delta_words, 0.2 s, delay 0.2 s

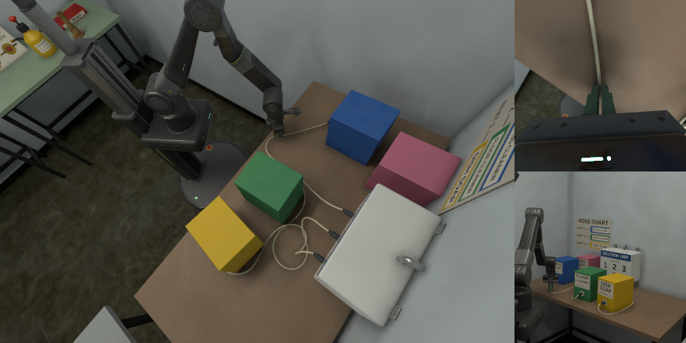R -53 926 608, 3 100 1, 13 0 -99, 4. Base. Camera 946, -15 90 41, 99 17 0

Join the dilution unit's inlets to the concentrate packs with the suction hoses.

R right 0 open 53 B500500500
